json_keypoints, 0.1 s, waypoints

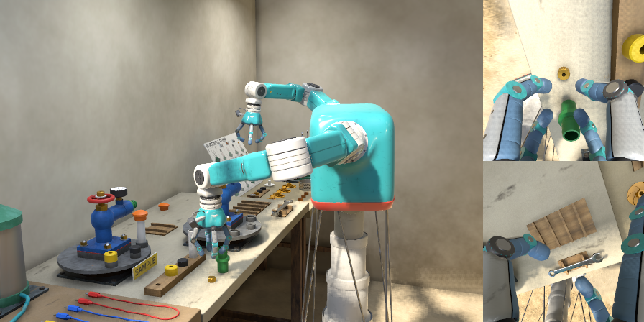R 386 -376 274, 13 1 -99, -98 -13 -13, 43, tips 0 -28 111, 92 0 112, 0 28 112, -96 0 108. L 394 395 90, 2 -1 -100, 92 39 1, 41, tips 0 27 123, 26 0 123, 0 -27 123, -26 0 123. Base. Camera 101 1750 605, 15 -97 -19, -99 -15 -2
{"right": {"points": [370.2, -377.1, 393.2, 416.9, -372.1, 278.5, 355.5, -380.0, 270.1], "thumb": [0.0, -27.8, 111.4], "index": [92.1, 0.0, 112.1], "middle": [0.0, 28.1, 111.5], "ring": [-96.2, 0.0, 108.4]}, "left": {"points": [392.2, 396.3, 210.4, 422.0, 407.2, 90.7, 366.4, 383.6, 90.0], "thumb": [0.0, 27.1, 123.2], "index": [26.5, 0.0, 123.4], "middle": [0.0, -26.9, 123.1], "ring": [-26.5, 0.0, 123.3]}, "base": [0.0, 0.0, 0.000]}

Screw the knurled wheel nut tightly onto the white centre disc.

{"right": {"points": [370.9, -378.3, 392.9, 417.3, -373.6, 278.0, 355.9, -381.5, 269.8], "thumb": [0.0, -28.0, 111.4], "index": [95.6, 0.0, 108.9], "middle": [0.0, 28.3, 111.5], "ring": [-96.1, 0.0, 108.4]}, "left": {"points": [394.7, 398.9, 164.7, 415.6, 420.7, 44.7, 374.6, 376.0, 44.8], "thumb": [0.0, 27.2, 123.2], "index": [26.8, 0.0, 123.5], "middle": [0.0, -26.7, 123.4], "ring": [-27.1, 0.0, 123.5]}, "base": [0.4, -0.1, 0.001]}
